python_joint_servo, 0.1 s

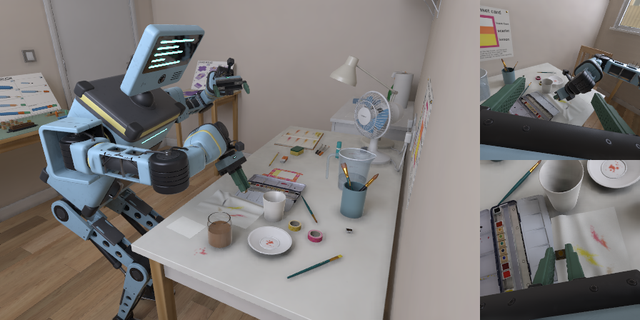R joints 127 14 -89 108 -123 101 105, 541 -25 67, 54 -15 -83, -25 -97 1, 18. L joints 48 82 25 133 -51 45 -19, 418 236 342, 48 -86 -19, -88 -48 -6, 110. Torso joints 241. Base. Camera 809 -936 573, -27 88 -39, 96 29 -1
right.servo_j([2.211, 0.244, -1.560, 1.891, -2.138, 1.768, 1.839])
right.gripper.move(0.018)
left.servo_j([0.844, 1.430, 0.441, 2.314, -0.886, 0.781, -0.340])
left.gripper.move(0.110)
torso.move(0.241)
base.move(0.000, 0.000, 0.000)

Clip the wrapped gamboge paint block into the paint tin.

right.servo_j([2.222, 0.059, -1.584, 1.775, -2.127, 1.760, 1.873])
right.gripper.move(0.016)
left.servo_j([0.846, 1.431, 0.441, 2.313, -0.884, 0.781, -0.340])
